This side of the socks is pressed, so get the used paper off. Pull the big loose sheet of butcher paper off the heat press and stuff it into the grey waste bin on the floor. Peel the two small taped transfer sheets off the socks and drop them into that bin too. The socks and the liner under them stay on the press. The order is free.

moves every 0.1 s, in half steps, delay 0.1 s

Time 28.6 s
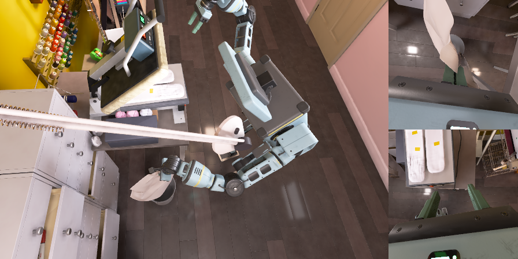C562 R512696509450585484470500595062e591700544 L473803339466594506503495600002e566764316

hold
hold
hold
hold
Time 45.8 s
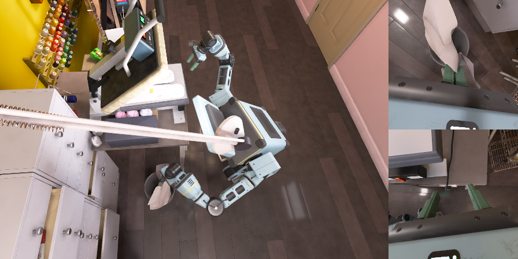C562 R512767509449585484470500595062e578783540 L473863345467594497441483579002e551823299

L506558508499500504500
L506552508499500504500
L505540505
L501528502
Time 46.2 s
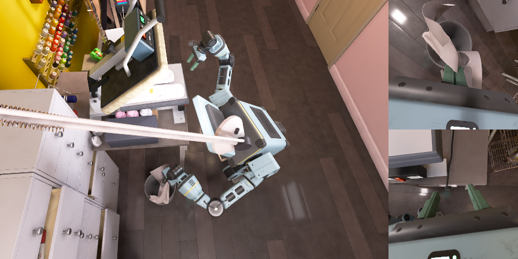C562 R512767509449585484470500595062e578783540 L474874347465594497442481579002e553829299

L499514502
hold
hold
hold
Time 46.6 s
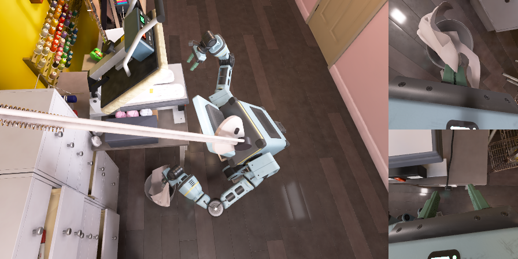C562 R512767509449585484470500595062e578783540 L474876347465594496442481579002e553830299

hold
hold
hold
hold
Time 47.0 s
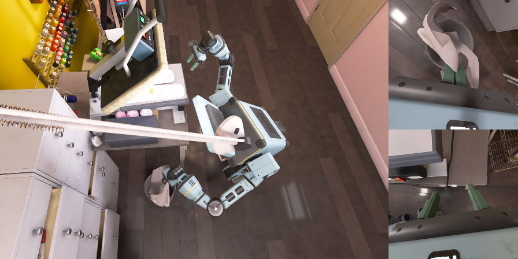C562 R512767509449585484470500595062e578783540 L474876347465594496442481579002e553830299

hold
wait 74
L500504500498504501500
L498508501496512501500
L495512505493520502500
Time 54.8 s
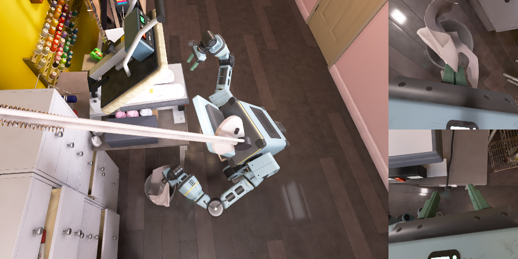C562 R512767509449585484470500595062e578783540 L474876347465593496444482581002e553830299

L492516508491526502500
L491520510487530501500
L489522510487532503500
L490522508487532503500e495494505
